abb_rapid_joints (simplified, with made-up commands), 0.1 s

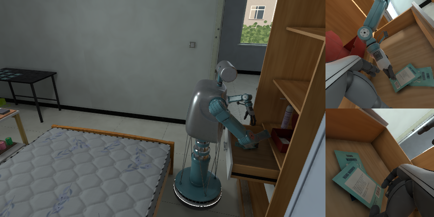R joints 54 4 -71 60 83 -54 -73, 443 86 44, 7 12 -99, -29 95 10, 27, tips 16 18 107, 16 76 108, 6 43 74. L joints 16 44 -11 127 67 -82 -24, 390 214 202, 0 0 -100, -47 88 0, 96, tips 15 12 123, 21 -106 124, 4 -106 125. Torso joints 284. Base. Camera -20 -1565 1118, -19 88 -44, 98 22 1
T_ROB_R: MoveAbsJ [53.8,4.0,-70.9,59.7,83.4,-53.8,-72.8], v10, fine, tool0;
T_ROB_R: g_MoveTo 26.8;
T_ROB_R: Set_thumb [15.9,17.9,106.6];
T_ROB_R: Set_index [16.2,76.1,107.6];
T_ROB_R: Set_middle [6.1,43.2,74.1];
T_ROB_L: MoveAbsJ [16.5,44.2,-11.2,126.5,67.1,-81.6,-23.9], v10, fine, tool0;
T_ROB_L: g_MoveTo 96.0;
T_ROB_L: Set_thumb [15.1,11.9,123.1];
T_ROB_L: Set_index [21.2,-105.6,124.3];
T_ROB_L: Set_middle [4.1,-106.2,125.3];
Set_torso [283.5];
Set_base [0.0,0.0,0.0];

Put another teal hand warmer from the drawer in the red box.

T_ROB_R: MoveAbsJ [53.8,-0.2,-70.3,50.6,85.8,-55.2,-82.2], v400, fine, tool0;
T_ROB_R: Set_thumb [15.9,17.8,106.6];
T_ROB_R: Set_index [16.2,76.5,107.4];
T_ROB_R: Set_middle [6.1,43.2,74.2];
Set_base [0.1,0.1,0.0];
